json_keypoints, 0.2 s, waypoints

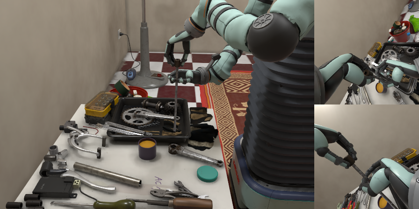R 492 80 604, 37 93 0, 93 -37 0, 0, tips 16 29 90, 16 44 92, 5 38 53. L 485 71 667, 0 2 -100, -93 36 0, 13, tips 13 -26 105, 18 -52 105, 3 -52 105. Camera 483 937 969, 7 -88 -46, -100 -8 0
{"right": {"points": [447.2, -30.9, 604.3, 482.7, 84.1, 604.2, 501.3, 76.6, 604.2], "thumb": [15.6, 29.5, 90.4], "index": [16.1, 44.1, 91.9], "middle": [5.4, 37.5, 52.6]}, "left": {"points": [484.6, 68.6, 787.0, 469.4, 76.5, 667.1, 500.2, 64.8, 666.9], "thumb": [13.3, -26.3, 104.5], "index": [17.6, -52.2, 104.8], "middle": [3.4, -51.5, 105.2]}}

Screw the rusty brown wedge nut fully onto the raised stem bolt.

{"right": {"points": [447.2, -30.9, 605.0, 482.7, 84.2, 604.9, 501.5, 76.6, 604.9], "thumb": [17.2, 38.6, 86.3], "index": [17.7, 34.6, 85.9], "middle": [5.4, 37.6, 52.5]}, "left": {"points": [484.5, 70.7, 787.5, 476.3, 79.2, 667.6, 490.1, 64.0, 667.4], "thumb": [13.5, -42.4, 99.4], "index": [16.7, -44.0, 101.8], "middle": [3.3, -45.1, 102.5]}}
